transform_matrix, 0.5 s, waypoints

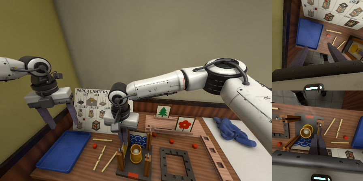R 437 -45 945, 0 0 -100, 45 89 0, 5. L 540 200 1026, 0 0 -100, 0 -100 0, 80. Base. Camera 157 -24 1374, 83 -23 -50, -27 -96 0
right matrix: -0.893 0.450 -0.003 0.437 0.450 0.893 0.001 -0.045 0.003 -0.001 -1.000 0.945; gripper: 0.005
left matrix: 1.000 0.002 -0.001 0.540 0.002 -1.000 0.000 0.200 -0.001 0.000 -1.000 1.026; gripper: 0.080
base: 0.000 0.000 0.000

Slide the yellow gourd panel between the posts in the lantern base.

right matrix: -0.893 0.450 0.001 0.437 0.450 0.893 0.000 -0.045 -0.001 0.000 -1.000 0.936; gripper: 0.020
